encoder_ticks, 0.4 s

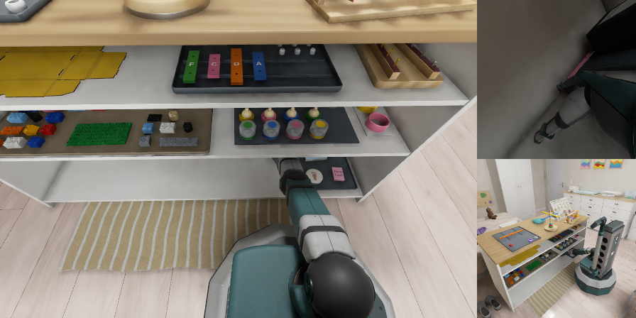R joints -5 112 18 -29 88, 881 101 99, 73 66 -17, 66 -75 -9, 96, tips 15 -12 123, 21 106 124, 4 107 125. Torso joints 12. Base. Head 5 55. Camera 12 179 953, 57 5 -82, 9 -100 0
1995,3322,2258,1715,3050,96,15,-12,123,21,106,124,4,107,125,12,0,0,2048,2106,2674

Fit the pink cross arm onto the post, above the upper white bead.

1984,3325,2252,1719,3051,96,15,-12,123,21,106,124,4,107,125,12,0,0,2048,2106,2674
